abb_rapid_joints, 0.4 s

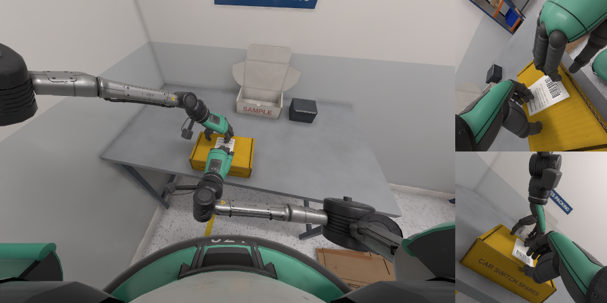R joints 32 16 -83 111 -39 -100 83, 391 32 958, 54 -13 -83, 82 -13 55, 19, tips 15 30 124, 21 64 125, 4 64 125, -13 65 121, -28 67 109. L joints 99 28 -125 86 -56 29 120, 502 41 948, 21 8 -97, 2 100 9, 52, tips 15 -13 124, 21 -79 125, 4 -80 125, -13 -81 121, -28 -83 109. Torso joints 367. Base. Head 0 52. Camera 84 0 1417, 60 0 -80, 0 -100 0
T_ROB_R: MoveAbsJ [31.9,15.7,-83.3,110.8,-39.0,-100.3,83.5], vmax, fine, tool0;
T_ROB_R: g_MoveTo 18.9;
T_ROB_R: Set_thumb [14.7,30.2,124.1];
T_ROB_R: Set_index [21.0,63.9,124.9];
T_ROB_R: Set_middle [3.6,64.2,124.9];
T_ROB_R: Set_ring [-12.5,64.7,121.4];
T_ROB_R: Set_little [-27.5,66.7,109.5];
T_ROB_L: MoveAbsJ [99.4,28.4,-125.3,86.5,-55.8,29.5,119.7], vmax, fine, tool0;
T_ROB_L: g_MoveTo 51.6;
T_ROB_L: Set_thumb [14.7,-13.2,124.2];
T_ROB_L: Set_index [21.2,-79.4,125.2];
T_ROB_L: Set_middle [3.9,-80.2,125.3];
T_ROB_L: Set_ring [-12.6,-80.9,121.4];
T_ROB_L: Set_little [-27.8,-82.6,109.5];
Set_torso [367.3];
Set_base [0.0,0.0,0.0];
Set_head [0.0,51.5];

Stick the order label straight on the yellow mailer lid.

T_ROB_R: MoveAbsJ [24.0,15.5,-90.7,104.7,-59.4,-101.2,92.4], vmax, fine, tool0;
T_ROB_R: g_MoveTo 31.3;
T_ROB_R: Set_thumb [14.8,23.3,124.0];
T_ROB_R: Set_index [21.4,69.7,125.0];
T_ROB_R: Set_middle [3.6,69.5,125.0];
T_ROB_R: Set_ring [-12.5,70.4,121.4];
T_ROB_R: Set_little [-27.5,72.9,109.4];
T_ROB_L: MoveAbsJ [99.0,27.4,-126.1,85.4,-56.3,29.4,120.1], vmax, fine, tool0;
T_ROB_L: g_MoveTo 53.1;
T_ROB_L: Set_index [20.8,-83.5,126.1];
T_ROB_L: Set_ring [-12.6,-81.0,121.4];
T_ROB_L: Set_little [-27.8,-82.8,109.5];
Set_base [0.2,0.0,0.0];
Set_head [-0.1,51.5];
